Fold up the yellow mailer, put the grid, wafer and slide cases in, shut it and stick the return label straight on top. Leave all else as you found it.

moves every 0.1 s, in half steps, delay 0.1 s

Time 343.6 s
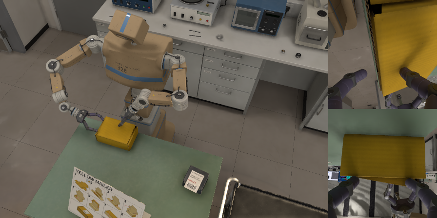C552 R398889515587539470533501595076t500453646i500546646e327836590 L435888521448586503467484407053t500536646i500466646e523817507

L504516505506500499500t500497500
L503508502t500497499
R499516504i500496501 L502498501t500497499
R497500505t500497500 L502480501
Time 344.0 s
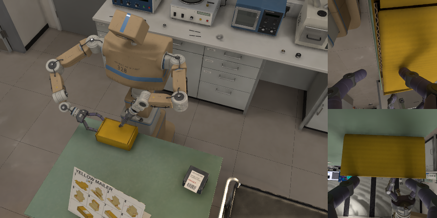C552 R398889515587539469533501594076t500453647i500546646e327836590 L435890522449586505467486407052t500535646i500466646e523818507

R494482506 L502458501t500497500e498464499
R493462507 L501444503t500501500
R494450508t500500499i500501500 L502444504
R497468508t500502499i500503499 L504464505
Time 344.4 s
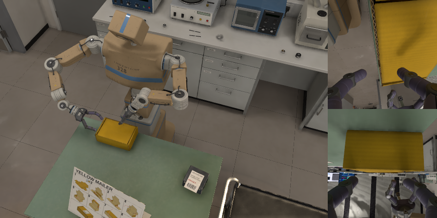C552 R396883516586541469533500594075t500451646i500543647e325832592 L435881522449586505467486407051t500534646i500466646e524811507

Rt500502500
hold
Ri500501500
hold
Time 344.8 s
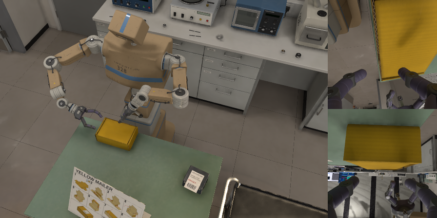C552 R396882516586541470533500594076t500453646i500546647e325831592 L436879522449586505467486407052t500534646i500466646e524810507

hold
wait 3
R486498500509510497500t500511500i500488500 L522498496t500488500i500512500
R467496499520522492500 L541498489
R457496500526528491500t500511500i500488500 L551498486t500488500i500512500
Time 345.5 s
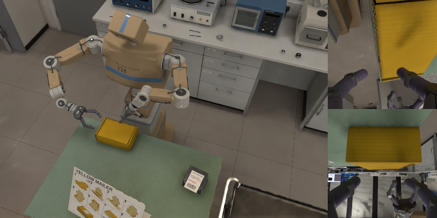C552 R392882516585541466540493592061t500461646i500539647e324832595 L439879521449586505467486407036t500526646i500473647e528810508

R457496500524528490500t500512500i500488500 L549498487t500496499i500506499
R456496497522526488500t500512500i500488500 L549498487t500485495i500522492
R455496499522528488500t500513500i500488500 L549498487t500496499i500507498
R455496499522528488500t500505499i500493499 L548498486t500487496i500519493
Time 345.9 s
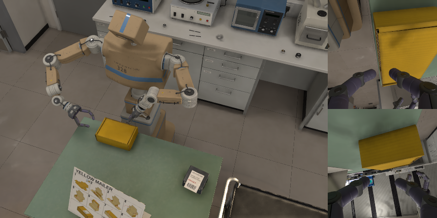C552 R382881515581540457555475579034t500475646i500525647e321832601 L449879517449586505467486407007t500514643i500490642e539811509

R458496498523526487500t500516494i500477492 L547498488t500506503i500491504
R458496498522526486500t500506498i500493498 L549498487i500491504
R458496498520526485500t500514496i500482494 L548498486
R457496500520528485500t500494503i500509504 L548498486
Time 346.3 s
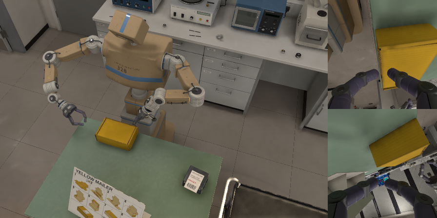C552 R373881514576540448565457563008t500486643i500511643e320833607 L459879514449586505467486407019t500519646i500483646e548811512

R455496499521528483500 L548498486
R457496500521526483500 L549498487
R456496497518526483500 L549498487
R458496498517526482500 L547498488
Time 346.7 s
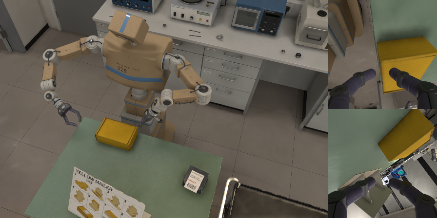C552 R363881514570539440569441542023t500480646i500519646e319833611 L468879511449586505467486407021t500519646i500482646e558812517

R457498500518526481500 L545498487e532492521
R457496500518526481500e497498512 L548498486e532494521
R458496498516526480500 L548498486
R456494497516526480500 L548498486
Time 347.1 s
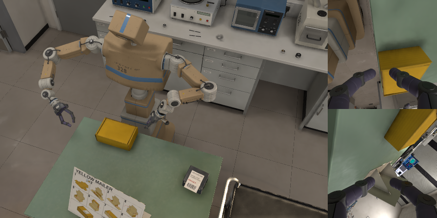C552 R353880513563537432565427521023t500480646i500520647e318833615 L478879508449586505467486407021t500519646i500482646e565812522

R458498498516526480500 L547498488
R455496499516526477500 L547498488
R455496499514526476500 L548498486
R455496499514526476500 L548498486
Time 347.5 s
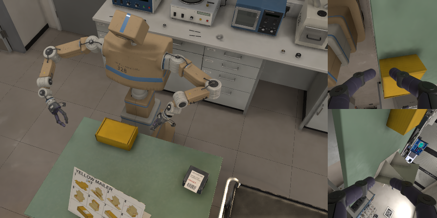C552 R344880512556536425554416501023t500480646i500520647e318833618 L487879505449586505467486407021t500519646i500482646e572812527

R458498498513526477500 L548498486
R456496497511526476500 L548498489
R458496498511526476500 L547498488
R457496500512524475500 L545498487
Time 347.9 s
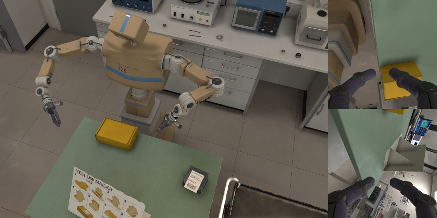C552 R334880511548534419537409484023t500480646i500520647e318834621 L497879502449586505467486407021t500519646i500482646e576813532

R455496499511524473500 L548498486
R455498499509524472500 L548498486
R458496498508524474500 L544498489
R474496499506516484500 L529498493
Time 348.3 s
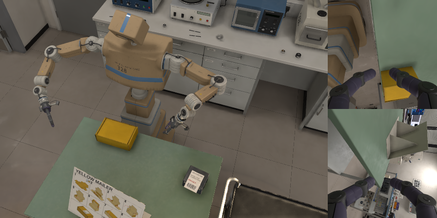C552 R325880511540531414515405473023t500480646i500520647e318836622 L506879499449586505467486407021t500519646i500482646e579813535

hold
hold
hold
hold
hold
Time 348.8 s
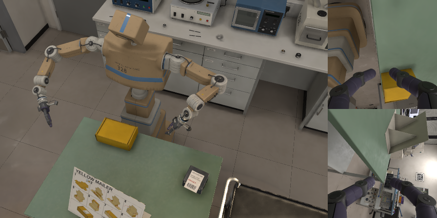C552 R324880510538531413513405472023t500480646i500520647e318836622 L508879498449586505467486407021t500519646i500482646e580813536

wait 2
B501503504
B503513515
B505528531
B508542547
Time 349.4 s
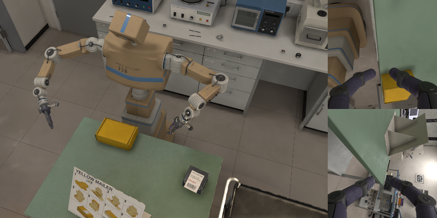C552 R331880502542531415513405472023t500480646i500520647e323836613 L516878498449586503471486405021t500519646i500482646e588813538

L511502498 B509552559
B510559567
B510560569
B510559568
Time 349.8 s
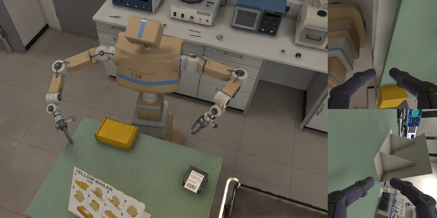C552 R369880475555531423518405475023t500480646i500520647e338836588 L552879499449586495486486402021t500519646i500482646e610813548

B509553561
B508542548
B506530534
B503515517
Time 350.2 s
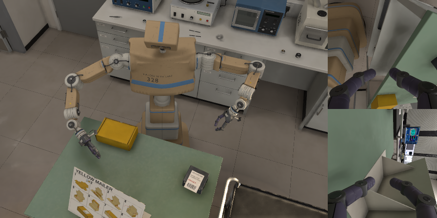C552 R412879452567531433522405478023t500480646i500520647e366836555 L588879507450585486503486401021t500519646i500482646e641813568

B504509512
B509516522
B516529538
B522541553
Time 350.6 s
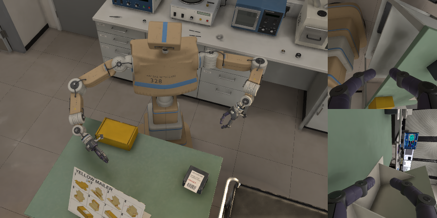C552 R422880446571530436522405479024t500480646i500520647e371836548 L595878510452586484508486401021t500519646i500482646e646813571

B526549564
B528554569
B528554570
B526551566
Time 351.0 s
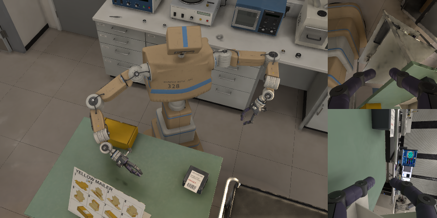C552 R480880423582531452527405485024t500480646i500520647e410836511 L636879521455586474528486405021t500519646i500482646e672813594

B523544558
B518534545
B512521528
hold
